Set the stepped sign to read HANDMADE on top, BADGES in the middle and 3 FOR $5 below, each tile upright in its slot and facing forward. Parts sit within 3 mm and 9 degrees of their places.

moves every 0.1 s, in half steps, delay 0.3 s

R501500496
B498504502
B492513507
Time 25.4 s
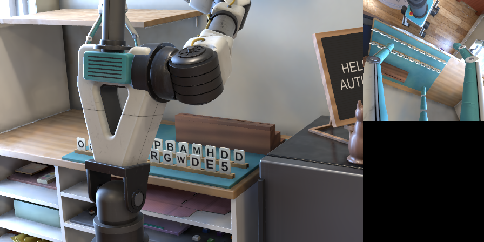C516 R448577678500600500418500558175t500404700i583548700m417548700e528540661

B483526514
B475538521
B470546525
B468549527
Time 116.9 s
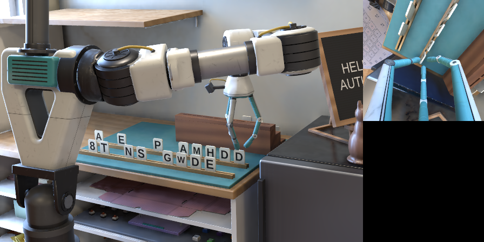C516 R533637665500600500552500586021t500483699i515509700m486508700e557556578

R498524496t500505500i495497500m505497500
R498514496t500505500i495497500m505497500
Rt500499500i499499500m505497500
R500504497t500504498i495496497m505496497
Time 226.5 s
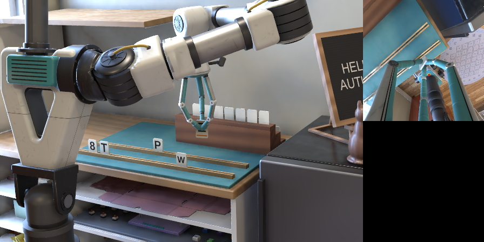C516 R505618658507600496492497400000t500493699i503504699m495504698e553538587

R472500623505352509500e475516604
R477500633506352508500e467520608
R487500643509354508500e463524610
R494500654510354506500
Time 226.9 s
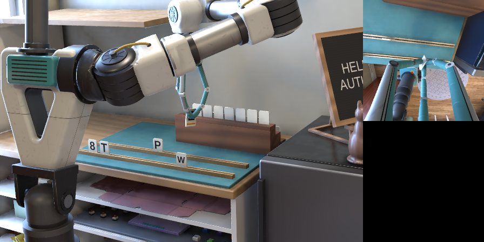C516 R499615675502600498566497425000t500493699i503504699m495504698e550537602

R499500663512354505500
R502500666513356503500i482486491
R505502656514368502500
R508502637514386502500e431534604
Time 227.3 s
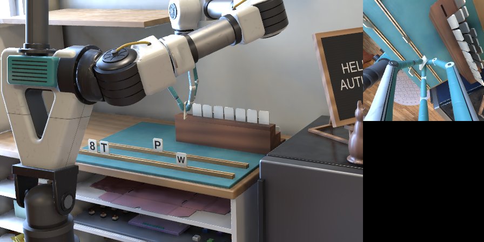C516 R495615698497600501600503497000t500493699i503504699m495504698e544540619

R508508603513414500500e442526579
R506514570510440501500
R504524535507466501500
R504526514
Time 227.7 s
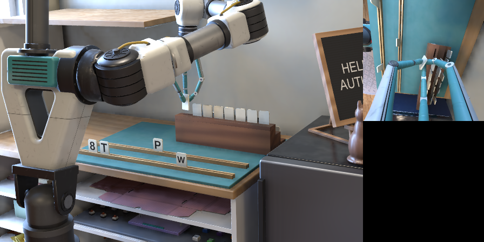C516 R495615724493600503575503567000t500493699i503504699m495504698e535546637

R503520503
R501510498
R500504497501500498500
hold
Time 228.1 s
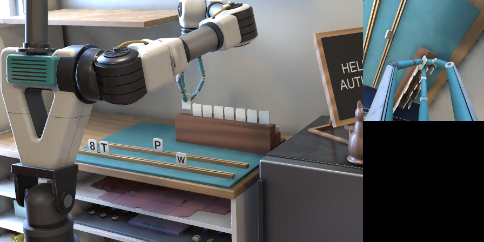C516 R496618734491599505554501584000t500493699i503504699m495504698e530549643

hold
R501500496
hold
hold
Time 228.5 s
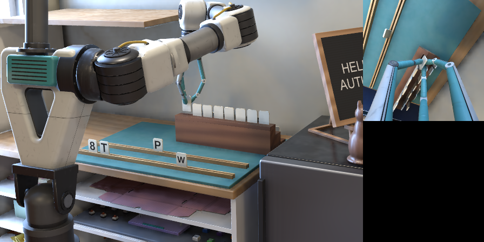C516 R496619734491599506554500584000t500493699i503504699m495504698e530549643

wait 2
R501502493506498500500
R500506487510494501500
R500508487510494501500
R501512490507496501500
R500514494
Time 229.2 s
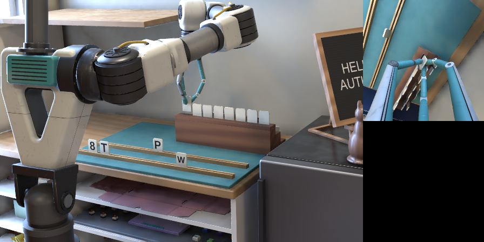C516 R496619734491599506554499584000t500493699i503504699m495504698e531549642

R500514497
R500514497
R500514497
R500514497
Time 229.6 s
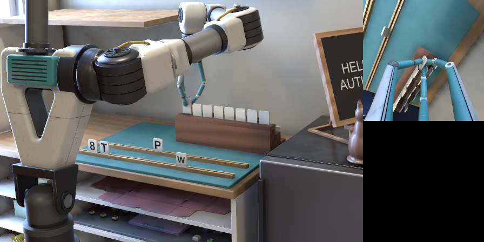C516 R496621733491599511552496585000t500493699i503504699m495504698e533550639

R501514496t500513495i487490493m514491493
Rt500504498i496496498m505497498
Rt500499500i501500500m499500500
Rt500499500i501500500m499500500
